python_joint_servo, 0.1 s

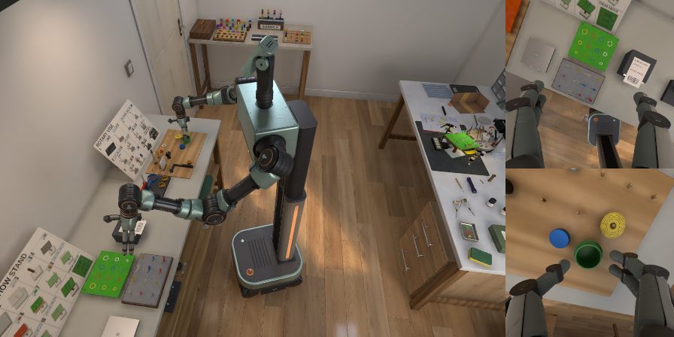R joints 1 50 72 49 -79 78, 402 -585 74, 1 -2 -100, -2 -100 2, 57, tips 0 -38 145, 12 37 147, -12 36 146. L joints 44 0 84 0 -110 90, 655 237 324, 29 0 -96, 0 -100 0, 126, tips 0 75 145, 12 -74 147, -12 -74 147. Torso joints 891. Base. Camera 324 923 1384, -16 -64 -75, -97 24 0
right.servo_j([0.025, 0.868, 1.258, 0.863, -1.382, 1.353])
right.gripper.move(0.057)
right.move_thumb(0.000, -0.038, 0.145)
right.move_index(0.012, 0.037, 0.147)
right.move_middle(-0.012, 0.036, 0.146)
left.servo_j([0.768, 0.001, 1.461, 0.001, -1.927, 1.572])
left.gripper.move(0.126)
left.move_thumb(0.000, 0.075, 0.145)
left.move_index(0.012, -0.074, 0.147)
left.move_middle(-0.012, -0.074, 0.147)
torso.move(0.891)
base.move(0.000, 0.000, 0.000)

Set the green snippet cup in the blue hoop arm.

right.servo_j([0.026, 0.860, 1.252, 0.857, -1.376, 1.350])
right.move_index(0.012, 0.037, 0.146)
